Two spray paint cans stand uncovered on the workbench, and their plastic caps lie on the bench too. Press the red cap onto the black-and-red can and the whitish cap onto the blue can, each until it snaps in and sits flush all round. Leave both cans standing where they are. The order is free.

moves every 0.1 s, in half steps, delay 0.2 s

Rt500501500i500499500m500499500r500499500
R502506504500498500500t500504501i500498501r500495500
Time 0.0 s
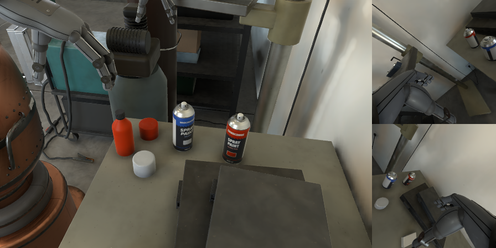C539 R460546329499600500600501501081t513490603i518589604m503590605r489590602e369461319 L477566444500600499400500498081t513510603i518411604m503411605r489410602e394469450

R504518512500496500500t500517504i500491503m500495501
R510538522500492500500t500509502i500494501m500498500
R515560535500488500500t500518502i500489502m500495500
R519576544500484500500t500495498i500503499m500501499
R520584549500482500500t500502500i500499500m500498500
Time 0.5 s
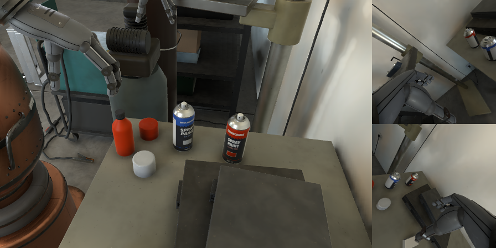C539 R461552333499600500600501506071t512501606i518581606m503586606r490585602e373461320 L477566444500600499400500498081t513510603i518411604m503411605r489410602e394469450

R520584549500480500500t500488498i500506499
R520584549499480498500i500503499m500499500
R521586548499480498500
R520586550500480500500
R520586549500482500500
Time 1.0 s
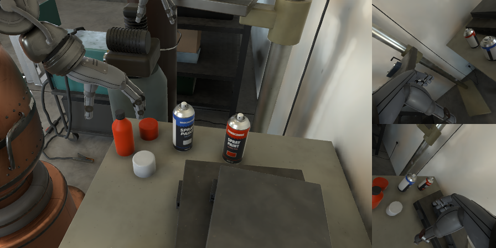C539 R466572344499600500598501521074t512497605i518584606m503584605r489585602e393468331 L477566444500600499400500498081t513510603i518411604m503411605r489410602e394469450

R521586548502482499500
R519584544501482497500e563564545
R517582539499482498500e555566543
R514574534500484500500e545562533
R508564523500490500500e536554519
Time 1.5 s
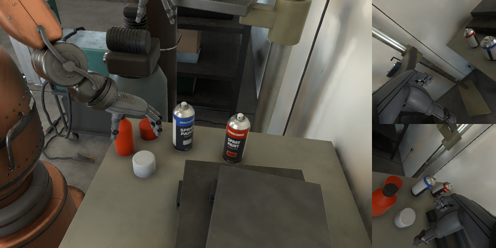C539 R472598358500600500592500540078t513494605i518585605m503585605r489585602e413483344 L477566444500600499400500498081t513510603i518411604m503411605r489410602e394469450

R505546513502494499500e524540514
R501532506e516528512
R498518501500498500500
hold
hold
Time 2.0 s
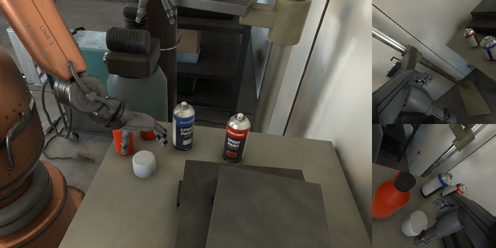C539 R474612363500600500588500547078t513494605i518585605m503585605r489585602e422496350 L477566444500600499400500498081t513510603i518411604m503411605r489410602e394469450

hold
hold
R502510499
R502522499
R502534499
R499542498
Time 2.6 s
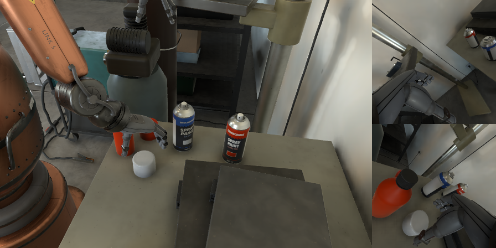C539 R474613363500600500588500547078t513494605i518585605m503585605r489585602e422497350 L477566444500600499400500498081t513510603i518411604m503411605r489410602e394469450

R500542500499502498500
R500534500t500504500i500494500m500495500r500495500
R500524500 L498498501
R499514498m500495500r500495500
R499506498t500501500m500499500r500498500
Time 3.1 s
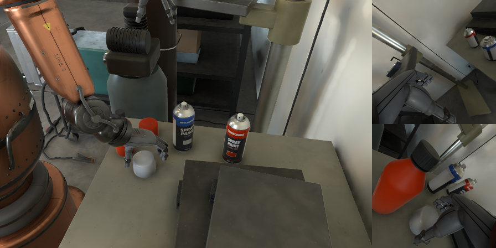C539 R474623363500600500589500546073t513496605i518581605m503582605r490583602e426506353 L477566444500600499400500498081t513510603i518411604m503411605r489410602e394469450

R500502500t500510501i500494501m500497500
Rt500502500i500498500m500499500
Rt500509501i500494501m500497500r500494500
Rt500500499i500497500m500495500r500495500
Ri500496500r500495500
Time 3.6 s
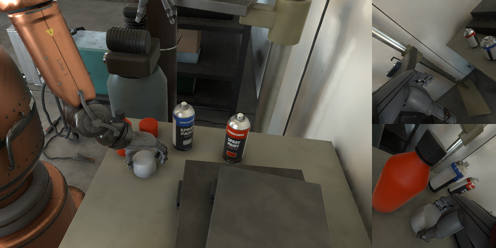C539 R474625363500600500589500546061t513503605i518575606m503578605r490580602e427508353 L477566445500600499400500498081t513510603i518411604m503411605r489410602e394469450

Rm500495500r500495500
Rt500502499i500497499m500495500r500495500
Rt500504500i500496500m500495500r500495500
Rt500501500i500501500m500495500r500495500
Ri500501500m500495500r500495500
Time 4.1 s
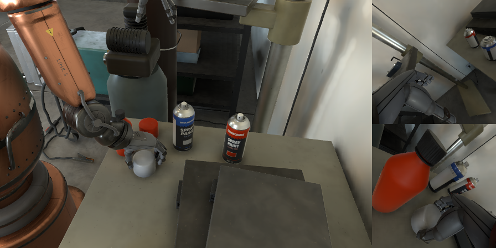C539 R474625363500600500589500546054t513504604i518571605m504571605r490571602e427508353 L477566445500600499400500498081t513510603i518411604m503411605r489410602e394469450

Rt501515500i500492500m500497500
Rt502530496i500484498m500494499
R500496500t503541490i499478496m500491497
R500484500t502537490m500489497
R498466501t503537490i499476495m500486497r500497500
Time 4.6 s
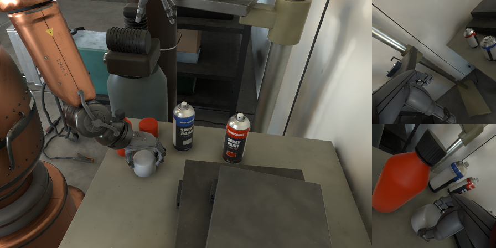C539 R474625363500600500589500546049t513508605i518570606m503569606r490565602e427508353 L477566445500600499400500498081t513510603i518411604m503411605r489410602e394469450

R498440501t503535490i500475495
R501418502m501486497
R505404504e461424474
R509398509e457426467
R520402521501500502500e461440457
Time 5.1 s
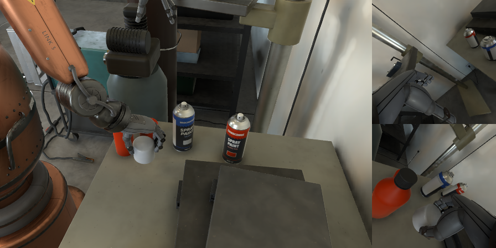C539 R475610363500600500589500546045t513511605i518568605m503568605r490563602e422498350 L477566445500600499400500498081t513510603i518411604m503411605r489410602e394469450

R533408532
R549424544
R558438553
R564454559
R565468561
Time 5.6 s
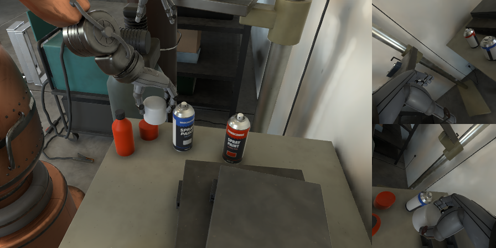C539 R484587371500600500589500546045t513511605i518568605m504568605r490563602e414485338 L477566444500600499400500498081t513510603i518411604m503411605r489410602e394469450

R556488556
R543506545
R523518526
R508520511
R501512502
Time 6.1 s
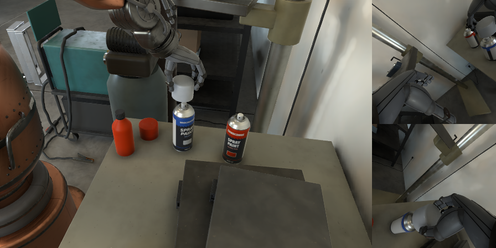C539 R498582385500600500589501546045t513511605i518568605m504568605r490563602e421497335 L477566445500600499400500498081t513510603i518411604m503411605r489410602e394469450

hold
hold
hold
R498508501499500498500
R497516499
R496524500501500497500
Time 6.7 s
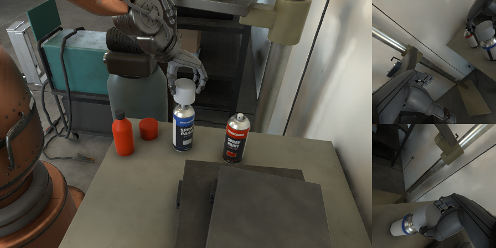C539 R499585385500600500588500547045t513511605i518568605m504568605r490563602e423499337 L477566445500600499400500498081t513510603i518411604m503411605r489410602e394469450

R497526499500500496500
R498526501
R498522501
R499516498
R500510500
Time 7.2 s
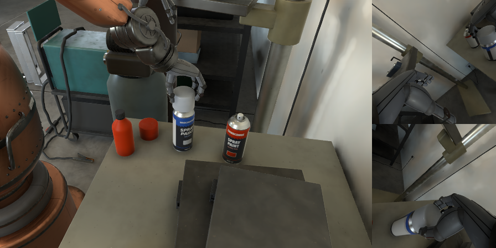C539 R498591385503600499588498547047t512509605i519569605m504568605r490563602e423499341 L477566445500600499400500498081t513510603i518411604m503411605r489410602e394469450

R500510500t504538489i498477495m500487497
R500510500
R498512501
R497516499
R497524499500500500500r500495499
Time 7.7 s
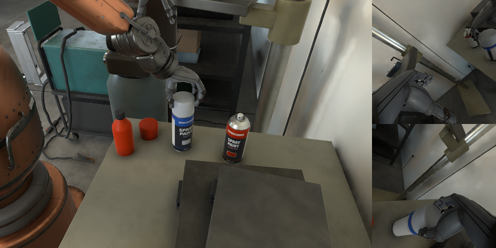C539 R498594385503600499589498547049t512508604i518569605m503569605r490563602e424501343 L477566445500600499400500498081t513510603i518411604m503411605r489410602e394469450

R497530499
R497534499
R496538497
R496538497t504540489r501498500 L504502500
hold
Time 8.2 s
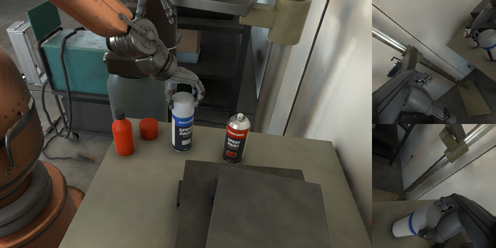C539 R498595385504600500588496547049t512506604i517569605m503568605r489561602e424501346 L477565444501600499400501498081t513510603i518411604m503411605r489410602e394469450

hold
hold
R496522497 L501502511
R499508498t503531494i500483497m501491498r500499500 L498502522
R499508498t501510500i500494500m500497500r500499500 L490500537
R499506498t500499500i500501500m500501500r500501500 L484498550
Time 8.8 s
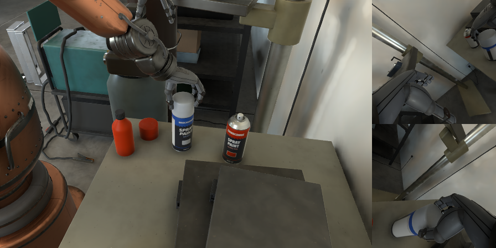C539 R498595385504600500588496546049t512507604i517569605m503568605r490561602e424500346 L477565445501600499400501498081t513510603i518411604m503411605r489410602e394469451

R497494499500504500500t499497500i499503500m500503500r500503500 L483498552
R496478502497508499500t500495500i499504500m500504500r500505500 L487500543
R491448505495512496500t500485499i500516500m500517500r500522500 L490500535
R482428512494518494500t501488499i500512500m500514500 L490500535r496500500
R463442524494520494500t501493500i501509500r500516499 L492500532
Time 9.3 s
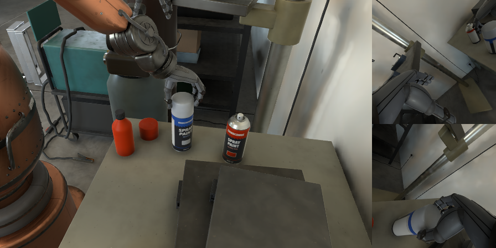C539 R498593385503600499590498544056t512503604i517572605m503571605r489564602e423498347 L474566455501600500400501500081t513510603i518411604m504410605r494410602e390470460

R447468533495518496500t501501501i500501500m500502500r500506499 L496500530r493499500
R439484535494518497500t500502501
R431504537493520495500i500499500e413502654 Lr491499501
R425526538492522493500t500501500e405534665 Lr490499501
R438552533491524491500t500501500 Lr489499500
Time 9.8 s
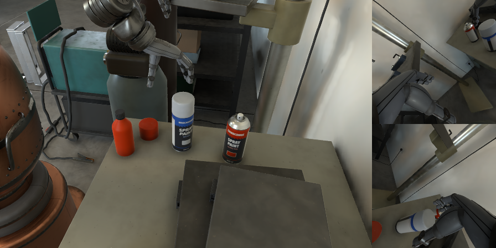C539 R489582389507600495595495530080t513492604i517585605m503585605r489585602e407484374 L473565456500600501400500503081t513510603i518411604m506410605r496411602e389470462

R459574525491526491500
R481588515492524493500 Lr488500500
R493592508494522494500 Lr488500500
R498580505495518496500 Lr488500500
R498562505495514496500 Lr488500500
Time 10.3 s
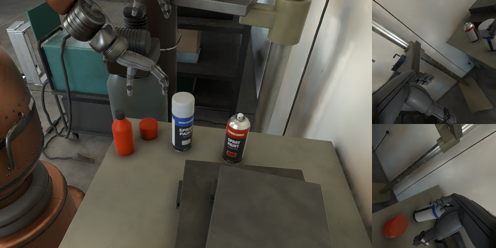C539 R474597396511598485599489507078t513494604i517584605m503585605r489585602e389503410 L473565457500600501400500503081t513510603i518411604m505410605r494410602e389470462

R498544505 Lr487499500
R497528504
R499514503 Lr487500500
Lr486500500
hold
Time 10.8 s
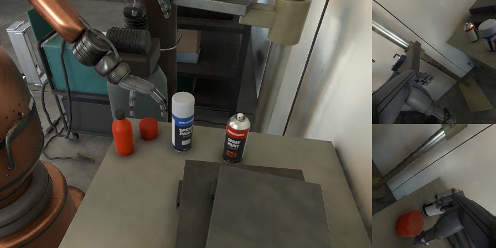C539 R474612396513597481599486497078t513494604i517584605m503585605r489585602e387520417 L473565457501600501400501503081t513510603i518411604m504410605r492410602e389470462

Lr486500499
hold
hold
R500498504
R499498507
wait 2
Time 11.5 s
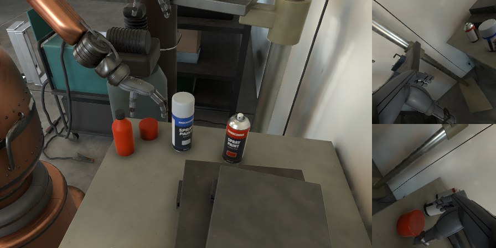C539 R474613396513597481599486497078t513494604i517584605m503585605r489585602e387521417 L473565457501600500400501502081t513510603i518411604m503410605r489410602e389470462

L498500522
Lr489499499
R499504503 Lr490499499
R499514503498502501500
R499528503
R499540503 Lr491499499
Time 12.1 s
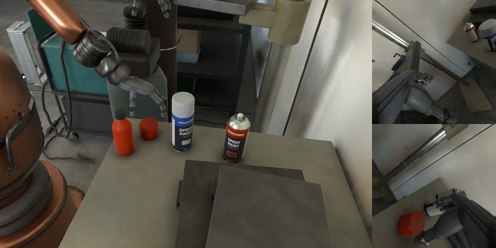C539 R474613396513597481599486497078t513494604i517584605m503585605r489585602e387521417 L473565457501600500400501502081t513510603i518411604m503410605r488410602e388470463

R499542503
R499538503
R499528503t500505500i500495500m500495500r500495500 Lr492499500
R498520501
R499510503t500505500r500495500
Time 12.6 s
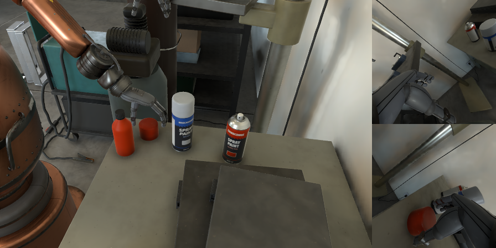C539 R474622396512597481599487496078t513494604i517584605m503585605r489585602e388530418 L473565457501600500400501502081t513510603i518411604m503410605r488410602e388470463

Rt500504501m500499500 Lr493500499
R501500502t500512501i500494501m500496500
Rt500504500i500498500m500499500r500495500 Lr494499499
Rt500514500i500492501m500496500
Rt500499499i500499499m500495500r500495500
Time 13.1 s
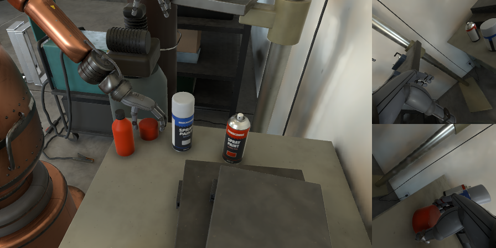C539 R474625396512597481599487496066t513500605i517579605m503580605r489580602e388533418 L473565458501600500400501501081t513510603i518411604m503410605r488410602e388470463

Rt500500499i500498499r500495500
Rt500495499i500504499m500495500r500495500 Lr494499500
Rt500510499i500497500m500499499r500497500 Lr495499500
Rt501526496i500489500m500496499
Rt503537492i500479499m501491499
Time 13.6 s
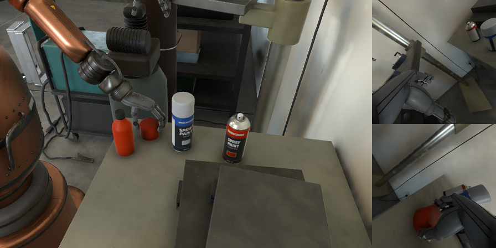C539 R474625396512597481599487496055t513506605i517574605m503574605r489573602e388533418 L473565458501600500400501501081t513510603i518411604m503410605r488410602e388470463

R499496503m501487498r500495500 Lr495499499
R499482503t502533490i499476497m501481497r500493500 Lr496499499
R499464503500498500500t502533489i499475496m500481497
R500436500500494500500t502534489r501494499
R500412500500492500500t502535488i499478496r501494499
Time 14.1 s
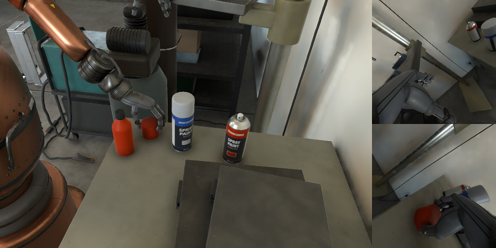C539 R474624397512597481599487496047t513513605i518572606m503573605r489569602e388531418 L473565458501600500400501500081t513510603i518411604m503410605r489410602e388470463

R501398502500490500500
R501392502498490501500e492398473 Lr496499500
R506390499498490501500e495398462
R516394496500492500500
R538406486500492500500
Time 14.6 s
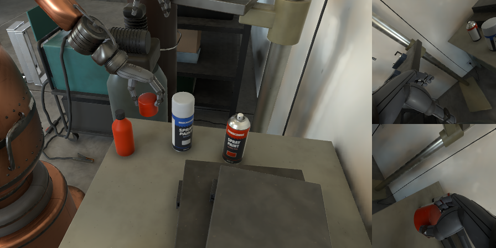C539 R474601397513597482599487504045t514513605i517569605m503570605r490566602e386509414 L472565458501600500400501500081t513510603i518411604m503410605r489410602e388470463

R559422479500490500500
R581446472500490500500 Lr496500500
R594468467500490500500
R601488464500490500500
R604500464500490500500
